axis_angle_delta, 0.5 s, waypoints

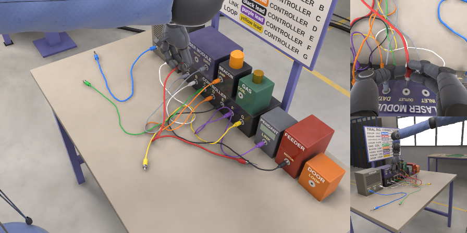R 841 -278 146, 9 -1 -100, 23 97 1, 5, tips 0 -16 159, 15 8 162, -15 15 160. Base. Camera 93 -925 874, 53 47 -70, 66 -75 0

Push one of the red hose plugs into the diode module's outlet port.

position: 0.4 -0.1 -0.1; rotation: -0.09 0.77 -0.63 0.8; gripper: 0.0; thumb: 0.0 1.3 -0.8; index: 0.0 -1.3 -0.8; middle: 0.0 -1.0 -0.5
base: 0.0 0.0 0.0
